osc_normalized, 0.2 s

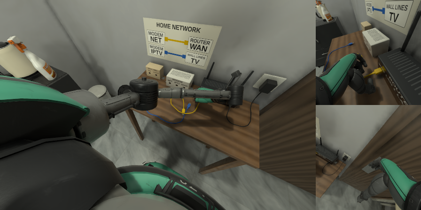R 458 -382 518, 0 1 -100, 100 0 0, 96, tips 15 -12 123, 21 106 124, 4 106 125, -13 107 122, -28 104 102. L 568 25 52, 45 -2 -89, -4 -100 1, 24, tips 17 -19 107, 16 -74 107, 6 -44 74, -10 -41 65, -22 -39 60. Base. Head 29 48. Camera 108 37 520, 51 32 -80, 48 -88 -4

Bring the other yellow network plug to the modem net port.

[0.000, 0.000, 0.000, 0.000, 0.000, 0.000, -1.00, 0.000, 0.000, 0.000, 0.000, 0.000, 0.000, 0.000, 0.000, 0.000, 0.000, 0.000, 0.000, 0.000, 0.000, 0.000, -0.080, 0.025, 0.078, -0.062, 0.082, -0.233, 0.48, 0.000, 0.000, 0.000, 0.000, 0.000, 0.000, 0.000, 0.000, 0.000, 0.000, 0.000, 0.000, 0.000, 0.000, 0.000, 0.000, 0.000, 0.000, 0.000, 0.000]
